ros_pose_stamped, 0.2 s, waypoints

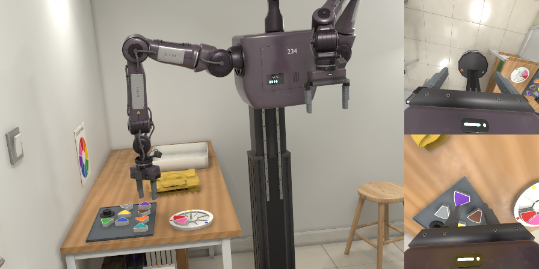R 25 -536 64, 0 0 -100, 61 79 0, 51. L 372 55 403, 0 0 -100, 0 -100 0, 110. Base. Camera 1740 -552 678, -96 14 -22, 16 98 -8
right_pose: {position: {x: 0.0255, y: -0.5356, z: 0.0639}, orientation: {x: -0.322, y: -0.947, z: 0.001, w: 0.000}}
right_gripper: {position: 0.0511}
left_pose: {position: {x: 0.3715, y: 0.0549, z: 0.4026}, orientation: {x: -1.000, y: 0.000, z: 0.001, w: 0.001}}
left_gripper: {position: 0.1100}
base: {forward: 0.0000, left: 0.0000, turn_left: 0.000}

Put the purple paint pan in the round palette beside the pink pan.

right_pose: {position: {x: 0.0055, y: -0.5486, z: 0.0515}, orientation: {x: -0.356, y: -0.934, z: 0.000, w: 0.001}}
left_pose: {position: {x: 0.3717, y: 0.0547, z: 0.4025}, orientation: {x: -1.000, y: 0.000, z: 0.001, w: 0.001}}
